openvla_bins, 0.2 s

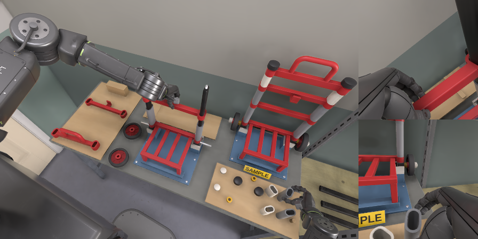R 444 299 771, -32 8 94, 82 -47 32, 53, tips 13 7 104, 19 72 106, 5 73 105, -8 34 55, -18 33 51. L -21 -61 750, 10 60 79, -37 76 -54, 14, tips 13 -24 104, 20 -51 105, 5 -51 105, -9 -36 47, -18 -35 43. Base. Camera 890, 0 -56 -83

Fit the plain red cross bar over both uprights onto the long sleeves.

128 128 128 128 128 128 168 128 128 128 128 128 128 128 128 128 128 128 128 128 128 128 128 138 143 128 128 128 2 128 128 128 128 128 128 128 128 128 128 128 128 128 128 128 128 128 128
